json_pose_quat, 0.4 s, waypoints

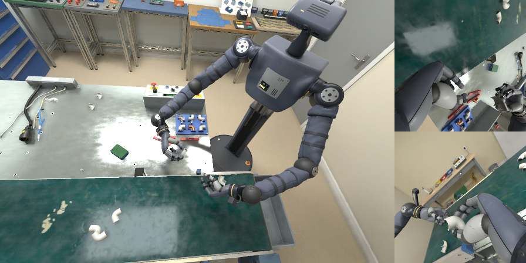R 630 -102 289, -32 93 -18, 95 32 -2, 21, tips 15 27 124, 24 64 125, 6 64 125, -10 40 63, -21 39 57. L 631 50 259, -14 -98 -16, -58 -5 81, 4, tips 15 -33 124, 15 -60 126, 7 -44 74, -10 -40 66, -21 -39 59. Base. Camera 899 121 1011, -48 -30 -83, -67 73 13
{"right": {"position": [0.630, -0.102, 0.289], "rotation": [0.525, -0.452, -0.622, -0.365], "gripper": 0.021, "thumb": [0.015, 0.027, 0.124], "index": [0.024, 0.064, 0.125], "middle": [0.006, 0.064, 0.125], "ring": [-0.010, 0.040, 0.063], "little": [-0.021, 0.039, 0.057]}, "left": {"position": [0.631, 0.050, 0.259], "rotation": [0.631, 0.709, -0.279, 0.149], "gripper": 0.004, "thumb": [0.015, -0.033, 0.124], "index": [0.015, -0.060, 0.126], "middle": [0.007, -0.044, 0.074], "ring": [-0.010, -0.040, 0.066], "little": [-0.021, -0.039, 0.059]}, "base": [0.000, 0.000, 0.000]}

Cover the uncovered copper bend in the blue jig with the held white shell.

{"right": {"position": [0.556, -0.146, 0.295], "rotation": [0.377, -0.330, -0.820, -0.275], "gripper": 0.018, "thumb": [0.015, 0.030, 0.123], "index": [0.024, 0.062, 0.125], "middle": [0.006, 0.063, 0.124], "ring": [-0.010, 0.041, 0.063]}, "left": {"position": [0.588, 0.104, 0.258], "rotation": [0.422, 0.773, -0.472, 0.052], "thumb": [0.014, -0.033, 0.124], "index": [0.015, -0.061, 0.126]}}
